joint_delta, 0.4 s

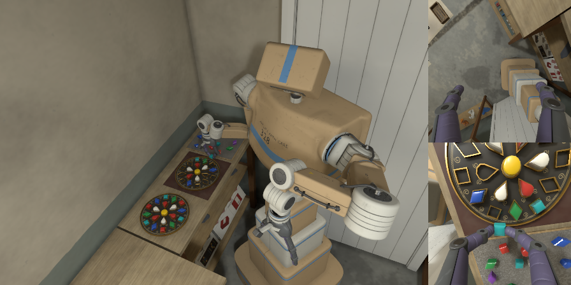R joints -16 1 37 117 36 -108 0, 145 -481 822, -1 0 -100, 34 -94 0, 16, tips 0 -16 145, 0 16 146. L joints 122 42 -102 127 -84 25 -96, 313 264 1110, 0 0 -100, 0 -100 0, 126, tips 0 75 146, 0 -74 147. Torso joints 585. Base. Camera 662 647 2001, -33 -68 -66, -84 52 -12

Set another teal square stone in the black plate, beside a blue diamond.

R483513304536444519673486t500510496i500485494 B500500500
